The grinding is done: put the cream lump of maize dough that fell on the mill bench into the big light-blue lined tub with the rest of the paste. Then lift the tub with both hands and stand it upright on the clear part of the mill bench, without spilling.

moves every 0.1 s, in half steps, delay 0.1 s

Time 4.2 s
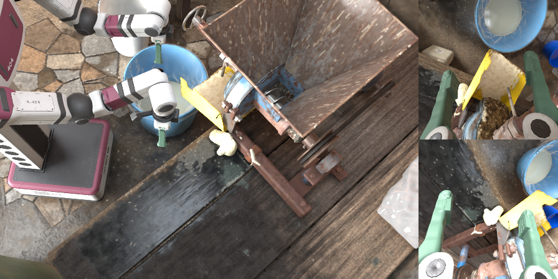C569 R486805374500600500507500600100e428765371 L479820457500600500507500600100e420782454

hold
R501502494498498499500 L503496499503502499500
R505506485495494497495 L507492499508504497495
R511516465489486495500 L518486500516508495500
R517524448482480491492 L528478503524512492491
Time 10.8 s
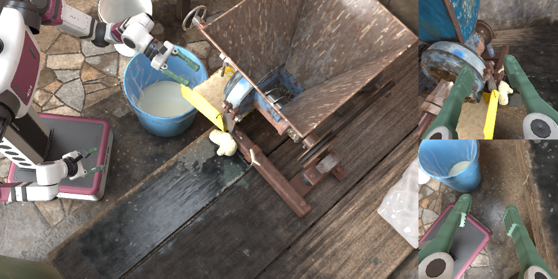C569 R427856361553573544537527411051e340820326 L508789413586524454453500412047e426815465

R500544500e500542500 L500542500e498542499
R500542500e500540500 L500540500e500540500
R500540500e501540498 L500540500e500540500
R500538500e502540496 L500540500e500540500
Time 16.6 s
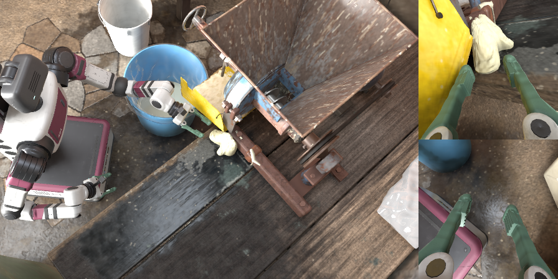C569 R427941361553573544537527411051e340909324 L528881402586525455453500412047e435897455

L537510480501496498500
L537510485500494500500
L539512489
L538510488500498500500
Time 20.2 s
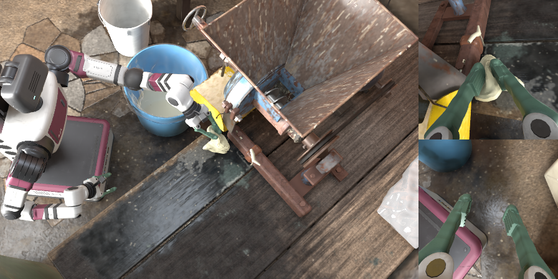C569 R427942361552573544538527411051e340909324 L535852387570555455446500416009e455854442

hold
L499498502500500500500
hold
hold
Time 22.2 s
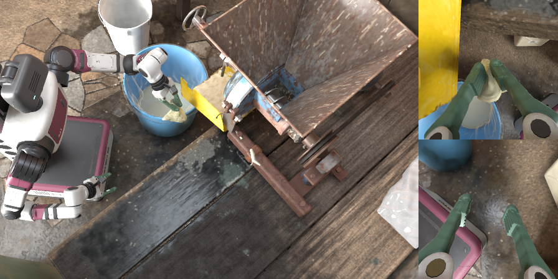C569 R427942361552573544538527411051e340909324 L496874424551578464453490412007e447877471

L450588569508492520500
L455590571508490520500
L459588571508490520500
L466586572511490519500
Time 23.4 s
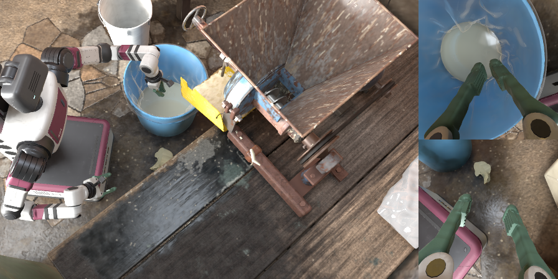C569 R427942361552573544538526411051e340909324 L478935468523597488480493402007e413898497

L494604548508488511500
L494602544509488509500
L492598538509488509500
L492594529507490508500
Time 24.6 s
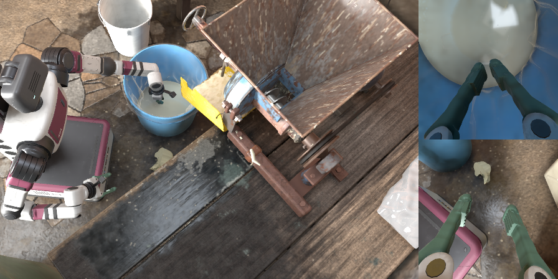C569 R427942361552573544538526411051e340909324 L474989483510599499493499400007e416905484

L500520500
L500512500
L498508499
hold
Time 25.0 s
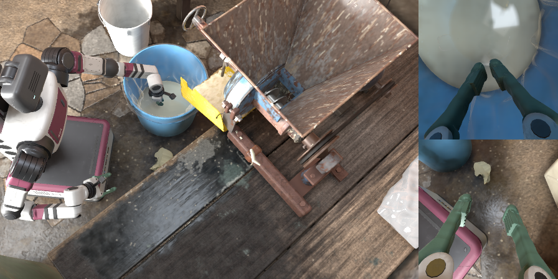C569 R427942361552573544538526411051e340909324 L474993483510599499494500400007e419904481

hold
hold
R506494501501502498500 L502492501
R513486505502502496500 L502482501
R522476509503502490500 L504462502
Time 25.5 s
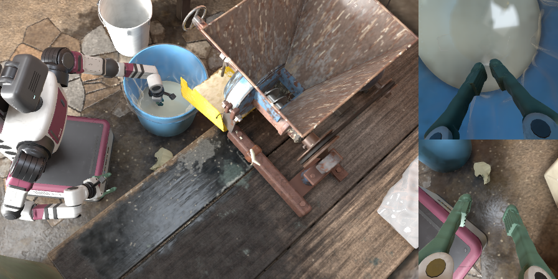C569 R428941361553573544537527411051e341909324 L474993483510599499493500400007e419904481

R532466512503504486500 L504444500
R539458515504506484500 L504420500498500499500
R546452516505506482500 L504404502496500498500
R546448516504506479500 L506402505492500494500
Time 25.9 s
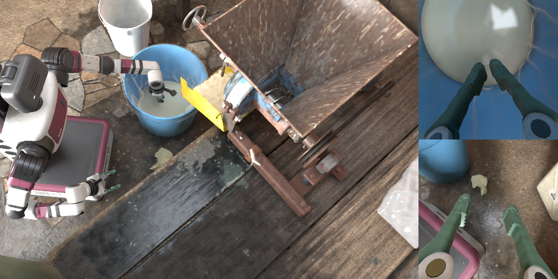C569 R434934364561566544537525411051e344911326 L475981483511599499494500400007e412906486

R546448516504506479500 L514412507484502487500
R546448516505506480500 L529428508471502477500
R544448515505506480500 L542438510463500468500
R538452513505506482500 L552442513459494461500
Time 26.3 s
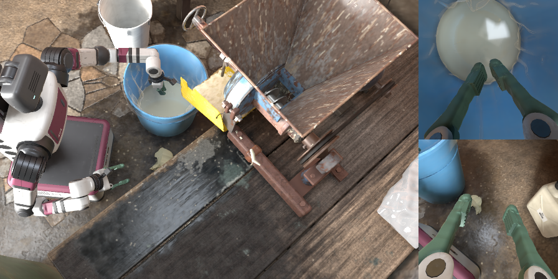C569 R444923367572555543537522410051e351915328 L479961484522597487492488401007e408902496

R533460510504504484500 L557442515459492457500
R523472507504504488500 L560440519460488455500
R513482505501502494500 L557440520463484454500
R507490504 L556436522464480451500
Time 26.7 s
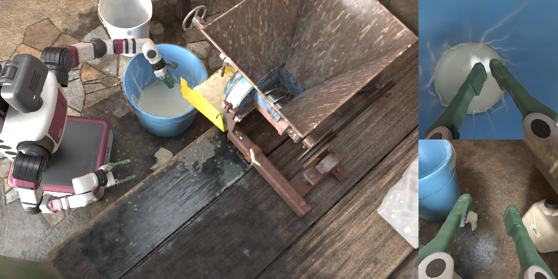C569 R452914369579545542536521409051e357917332 L490949487549578462489462408007e404898502

R502498501501500498500 L556434522467476450500
L555436519468468452500
L553438515471460456500
L546444510474454462500
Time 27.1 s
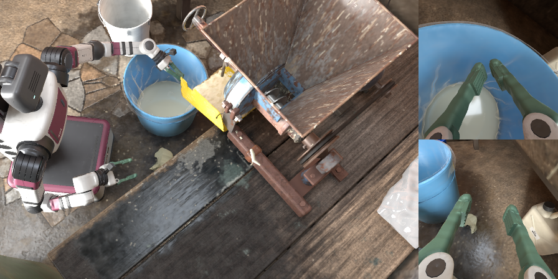C569 R453913370580544542536521409051e358917332 L502934490578544457487443419007e402901500

L538450506473448469500
L526458497474444476500
L515464492477446484500
L506476492480456490500
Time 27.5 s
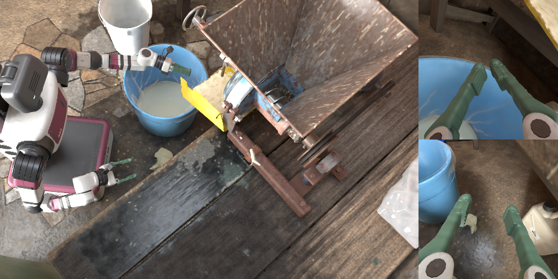C569 R453913370580544542536521409051e358917332 L510923491597518483500430429007e398909490

L500488491485470495500e497516465
L497488492488476496500
R500498500 L497490492490478497500
L496494489488478501500
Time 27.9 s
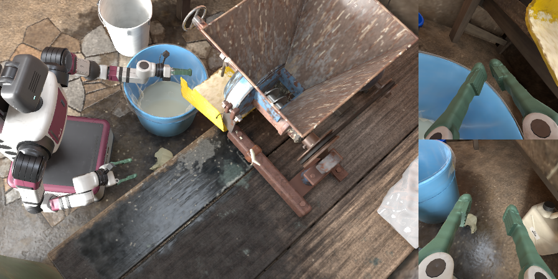C569 R452913370580544542536521409051e358917332 L511919489599512507514421440007e397914482

L488496478480468503500
L474502467470458510500
L464506457466458519500
L458516450463468528503
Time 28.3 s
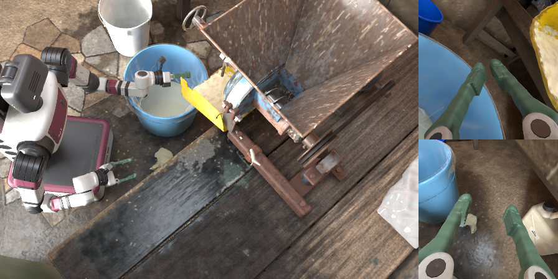C569 R453913370580544542536520409051e358917332 L508919485594518528529414458007e397918466

L454524441459482537500
L455526430457498541513
L455526421458510544500
L456524415459518546525
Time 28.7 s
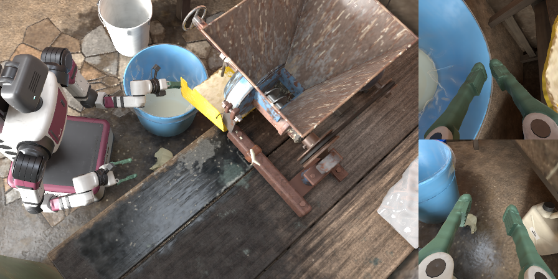C569 R452913370580544542536521409051e358917332 L498923472581550531555417489008e398918449

L458522407460526547500
L459520399463530546524
L460522392467532548500
L463526392468536549521
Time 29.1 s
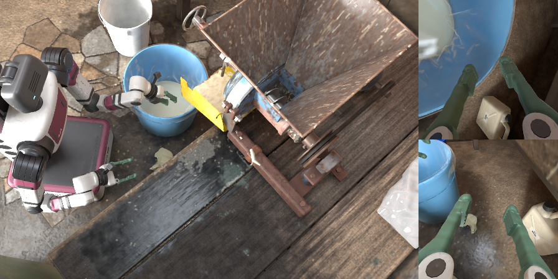C569 R452913370580544542536521409051e358917332 L488928452561579500579439499040e404916444

L469536397475538550500
L475544402484538550523
L483550409490538546500
L491554417497538541517
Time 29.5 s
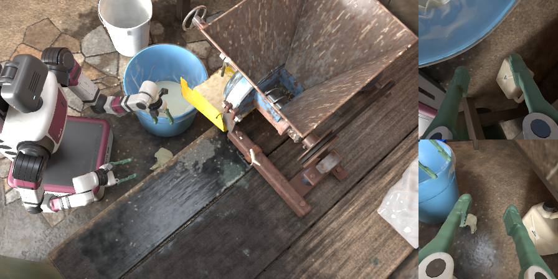C569 R452913370580544542536520409051e358917332 L481936429524593472594471483067e413911440

L498548429503538535500
L505540442506536528512
L508530457508530520500
L506522470509524513504
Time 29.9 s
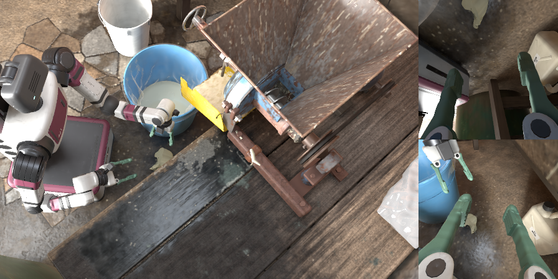C569 R452913370580544541536520409051e358917332 L480946413489595472590497456088e426902435

L505514482507516508500
L502506492504510504500
L502502496
hold
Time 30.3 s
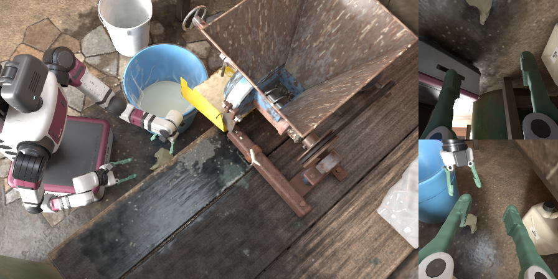C569 R452913370580544542536521409051e358917332 L481949408478595479583507444092e433894431

hold
hold
R500502500 L500502500
R500508500e499506502 L500508500e498508499
R500516500e500516500 L499516502e498518499
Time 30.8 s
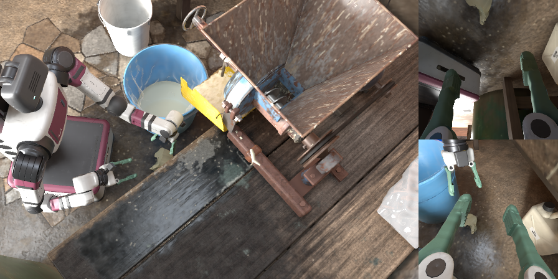C569 R453913370580544542536520409051e358917332 L481950408478595479583507444092e433893431

R500526500e503526499 L499526502e500528500
R500534500e503536499 L500534500e500536500
R500542500e499542502 L500542500e500540500
R500548500e494542508 L500550500e500540500
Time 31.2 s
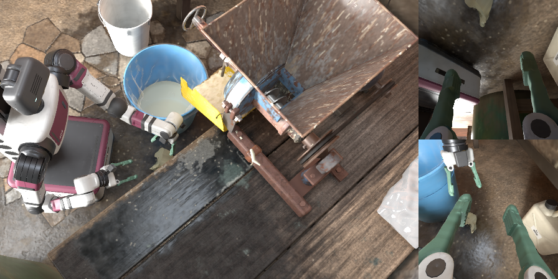C569 R453919370580544542536521409051e358923332 L481955408478595479583507444092e433899431

R500550500e493542510 L500550500e500538500
R500546500e497540505 L500544500e500538500
R500540500e499540502 L500540500e500540500
R500536500e503540499 L500536500e500540500
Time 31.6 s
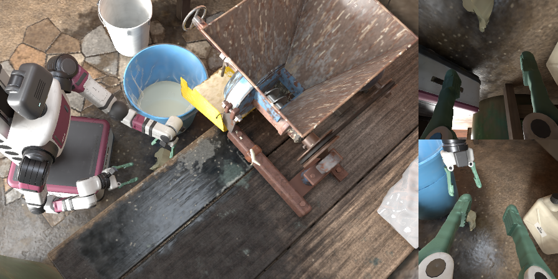C569 R453929370580544542536520409051e357932334 L481966408478595479583507444092e433908431

R500538500e501540498 L500538500e500540500
R500540500e500540500 L500540500e500540500
R500540500e500540500 L500540500e500540500
R500538500e503540499 L500536500e500540500
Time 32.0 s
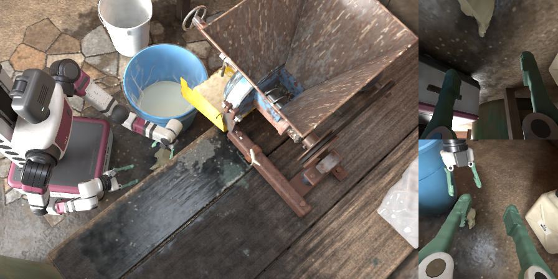C569 R453938370580544542536520409051e357941334 L481975408478595479583507444092e433917431

R500540500e500540500 L500538500e500540500
R500538500e500540500 L500540500e500540500
R500540500e500540500 L500542500e500540500
R500538500e501540498 L500538500e500540500
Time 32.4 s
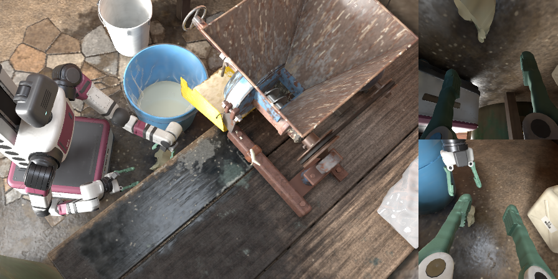C569 R453947370580544542536521409051e357950334 L481984408478595479583507444092e433925431

R500538500e500540500 L500538500e500540500
R500540500e500540500 L500540500e500538500
R500540500e500540500 L500540500e500540500
R500538500e501540498 L500538500e500540500
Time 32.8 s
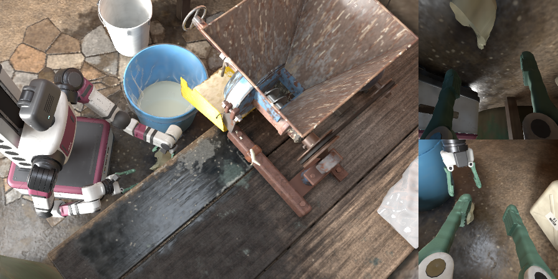C569 R453956370580544542536520409051e357958334 L481993408478595479583507444092e433934431

R500538500e500540500 L500538500e500540500
R500538500e500540500 L500538500e500540500
R500538500e500540500 L500538500e500540500
R500538500e500540500 L500538500e500540500
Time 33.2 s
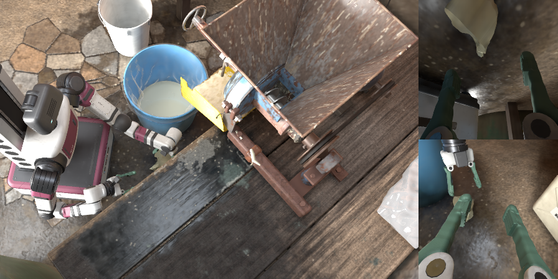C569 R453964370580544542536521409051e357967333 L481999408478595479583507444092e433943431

R500536500e502540496 L500536500e500540500
R500530500e507540490 L500530500e500540500
R500520500e509530491 L500520500e500532500
R500510500e504516496 L500510500e500516500
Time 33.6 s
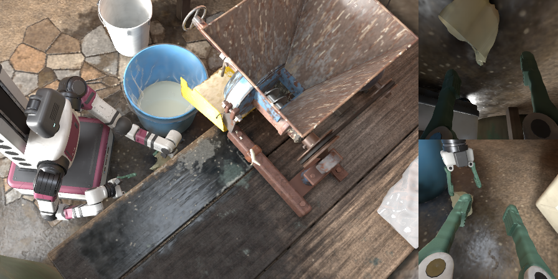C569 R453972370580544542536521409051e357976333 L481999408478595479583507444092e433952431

hold
hold
hold
L500502500
L499508502501496498500
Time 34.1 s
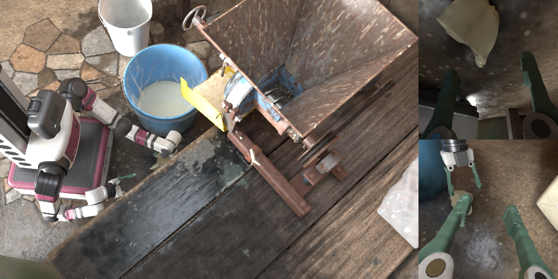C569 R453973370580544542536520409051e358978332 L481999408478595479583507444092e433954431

L497518505501492498503
L495532509499486497500
L496544512500482496505
L496548512502484496500
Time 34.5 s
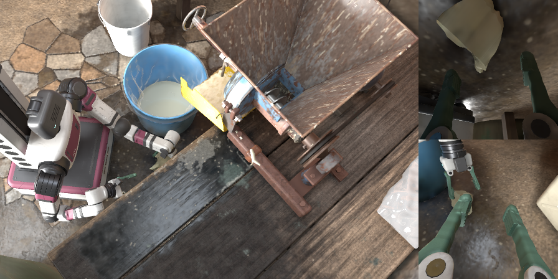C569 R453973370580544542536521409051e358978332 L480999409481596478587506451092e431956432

L498546508501488498500
L499542506
L498538504
L499532502
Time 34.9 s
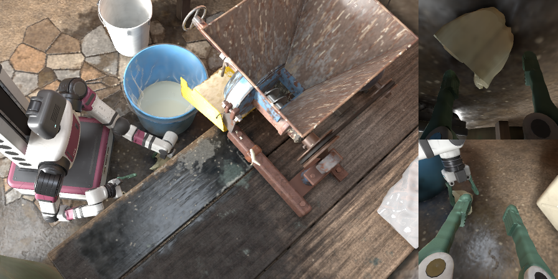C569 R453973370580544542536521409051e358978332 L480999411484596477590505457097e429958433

L501528503
L501522503
L499514502
hold
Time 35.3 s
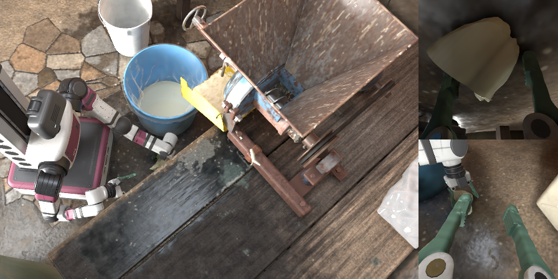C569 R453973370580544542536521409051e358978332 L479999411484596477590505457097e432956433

hold
L501500498500498500460
L501500498500498500460
L500500500500500500460
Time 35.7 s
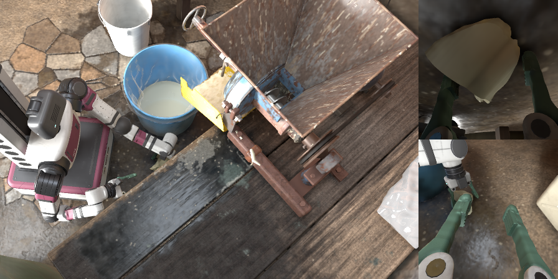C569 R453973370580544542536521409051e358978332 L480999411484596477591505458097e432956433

hold
L500500500500500500460
L500500500498500499460
L502500501499500497490
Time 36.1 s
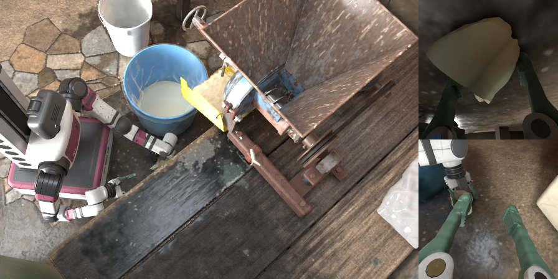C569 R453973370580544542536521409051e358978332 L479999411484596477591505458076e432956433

L502500501501500498490
L500500500500500500490
L500500500500500500490
L502500501500500500490
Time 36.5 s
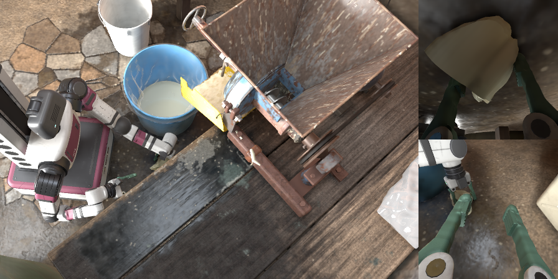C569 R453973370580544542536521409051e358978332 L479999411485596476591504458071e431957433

L500500500500500500490
L500500500500500500490
L500502500500502500490
L502500501500502500490
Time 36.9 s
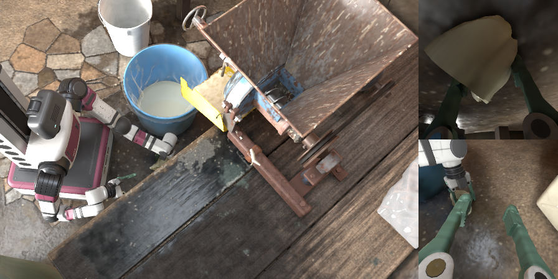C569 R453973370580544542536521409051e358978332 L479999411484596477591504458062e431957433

L502500501500500500490
L500500500500500500490
L499500502500500500490
L499502502501500498490
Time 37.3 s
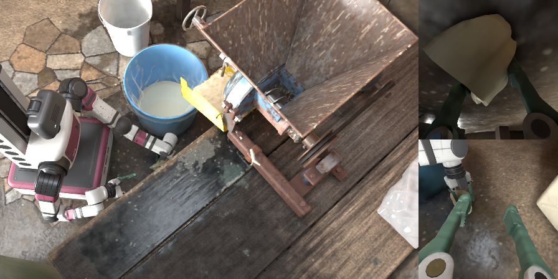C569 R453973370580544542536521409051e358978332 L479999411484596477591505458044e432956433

L502502501501500498490
L502500501500500500490
L501500503500500500490
L499500502500500500490
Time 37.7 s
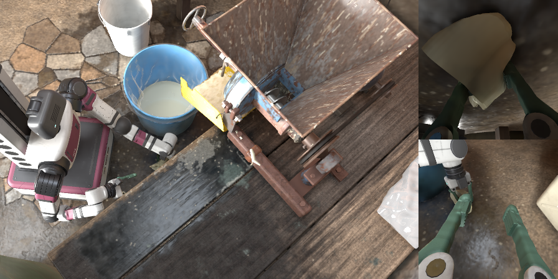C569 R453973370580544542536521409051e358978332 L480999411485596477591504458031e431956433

L500500500500500500490
hold
hold
hold
L500496500500500500495
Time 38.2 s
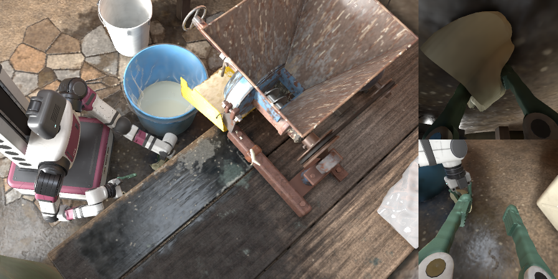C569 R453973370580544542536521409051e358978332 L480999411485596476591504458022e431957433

L500490500
L501480498
L501470494500500500494
L502466492502502501500
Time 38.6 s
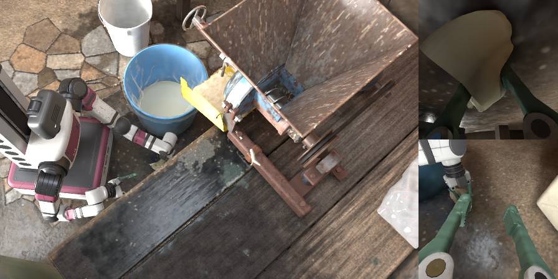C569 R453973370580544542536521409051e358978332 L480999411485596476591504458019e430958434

L503460495502504501500
L504452493499508502500
L502448492498512504500
L502448492500516504500
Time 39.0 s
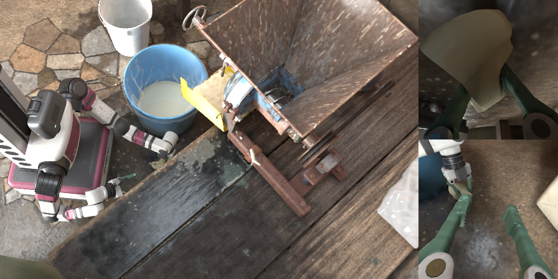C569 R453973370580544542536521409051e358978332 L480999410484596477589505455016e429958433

L504450493501516503500
L504460493501512503500
L502474496501508503500
L501488498499504502500
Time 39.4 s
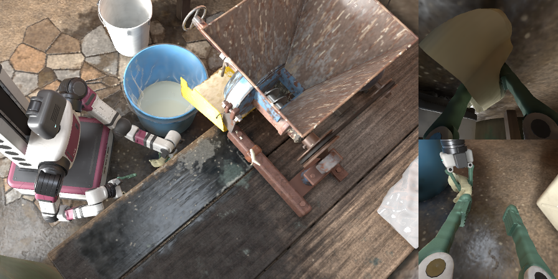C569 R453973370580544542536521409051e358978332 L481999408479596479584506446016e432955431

L500496500
hold
hold
hold
R500494500e499494502 L500494500
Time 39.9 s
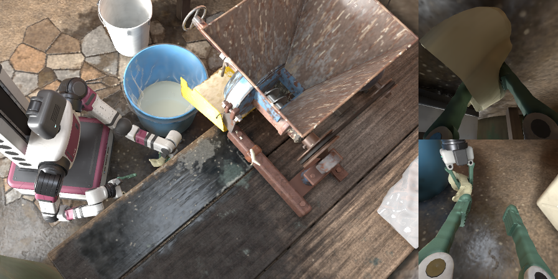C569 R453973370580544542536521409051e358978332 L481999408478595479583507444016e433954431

R500484500e499486502 L500484500e501484498
R500474500e499476502 L500472500e501474498
R498466499e499466502 L502462501e501464498
R498456499e502460496 L500454500e500460500
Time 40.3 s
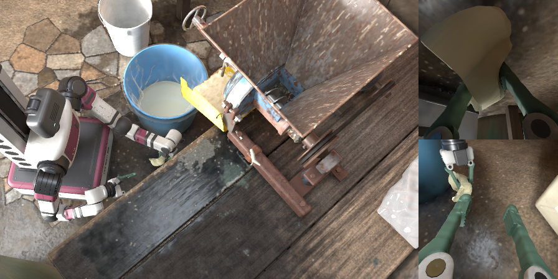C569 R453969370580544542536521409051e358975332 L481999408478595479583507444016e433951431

R500448500e509458491 L500448500e498458499
R500450500e507458495 L500450500e501458498
R500454500e504458497 L500454500e501458498
R500458500e500460500 L500456500e500458500
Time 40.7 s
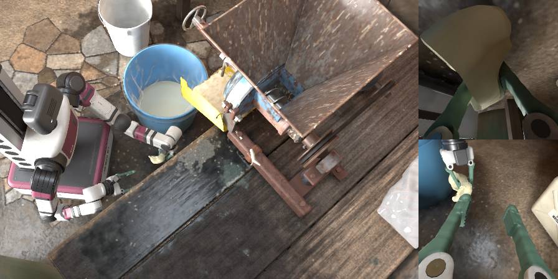C569 R452958370580544541536521409051e359965330 L481994408478595479583507444015e433942431

R500458500e500460500 L500456500e500458500
R500462500e498460504 L500460500e500458500
R500460500e499460502 L500460500e500458500
R500458500e500460500 L500456500e500458500
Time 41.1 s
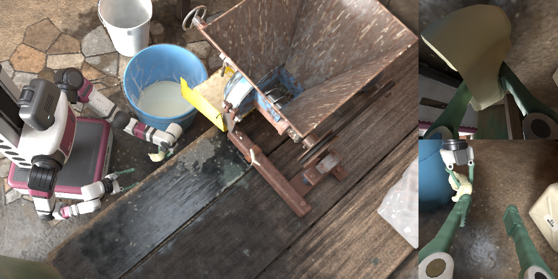C569 R453949370580544542536521409051e360956330 L481985408478595479583507444015e433933431

R500460500e499460502 L500458500e500458500
R500460500e499460502 L500460500e500458500
R500458500e500460500 L500458500e500458500
R500458500e500460500 L500456500e500458500
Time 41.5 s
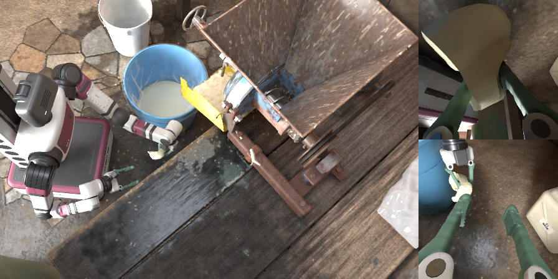C569 R453940370580544542536521409051e359947330 L481976408478595479583507444015e433924431

R498460499e499460502 L500458500e500458500
R498458499e500460500 L500458500e500460500
R500458500e502460501 L500456500e500460500
R500460500e501460503 L500458500e500460500
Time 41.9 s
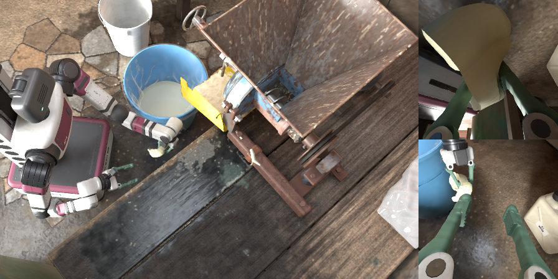C569 R453931370580544542536521409051e359938330 L481967408478595479583507444015e433915431

R500462500e498460504 L499462502e500460500
R500462500e497460505 L499460502e500458500
R500466500e494460508 L502464501e501456498
R500474500e490464511 L502472501e501462498
